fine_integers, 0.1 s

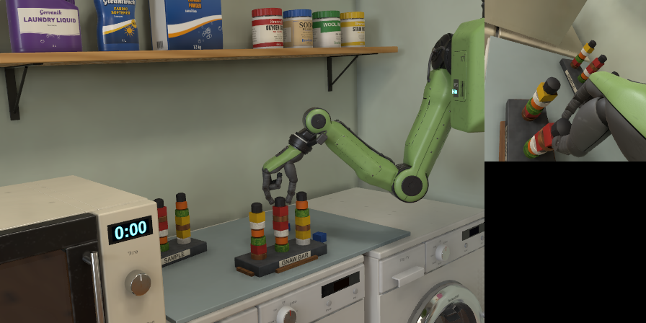R 531 -138 179, 0 0 -100, 100 6 0, 17, tips 15 25 125, 15 67 125, 7 45 70, -10 42 61. Base. Camera 587 1205 508, 3 -99 -17, -100 -2 -5
53107,-13795,17922,-21486,-22882,23,1655,1463,2465,12460,1538,6736,12525,671,4505,6950,-1032,4205,6145,0,0,0

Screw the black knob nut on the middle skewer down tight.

53127,-13826,17944,-21498,-22876,38,1678,440,2563,12463,2593,6632,12532,667,4500,6911,-1031,4203,6110,1,1,-2
